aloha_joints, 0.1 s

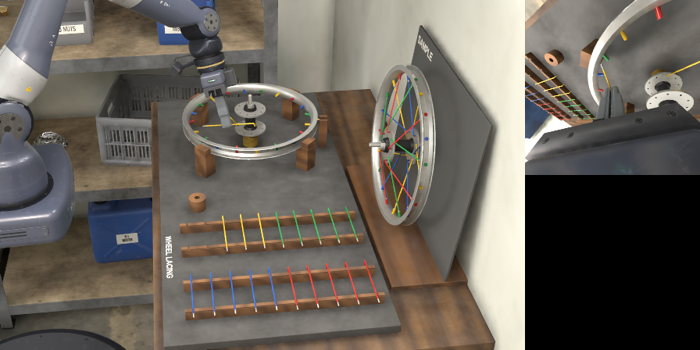R joints -23 38 87 -26 54 -133, 523 110 134, 19 -31 -93, 18 94 -28, 1. Torso joints 542. Base. Camera 334 -1432 1036, 14 82 -56, 98 -17 0
[-0.402, 0.665, 1.527, -0.458, 0.948, -2.317, 0.01, 0.542, 0.000, 0.000, 0.000]

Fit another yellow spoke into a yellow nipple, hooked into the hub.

[-0.444, 0.732, 1.476, -0.484, 0.969, -2.498, 0.00, 0.542, 0.000, 0.000, 0.000]
